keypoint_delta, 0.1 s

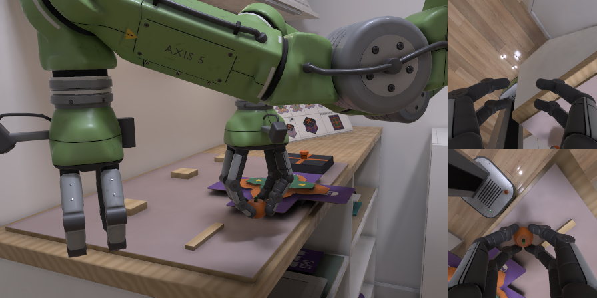R 46 204 621, 0 100 0, -94 0 -33, 13, tips 20 -12 146, 18 17 146, -18 10 145, -18 -8 144. L -142 180 422, 0 100 0, -35 0 94, 38, tips 19 27 130, 18 -27 131, -18 -27 131, -18 27 130. Base. Camera 1124, 0 18 98, 100 2 0

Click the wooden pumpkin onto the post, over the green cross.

R500486500489500495514501504t499513494i500480492m500488495r500512495 L500500500502500496498500504t500500500i500500500m500501500r500501501 B500500500
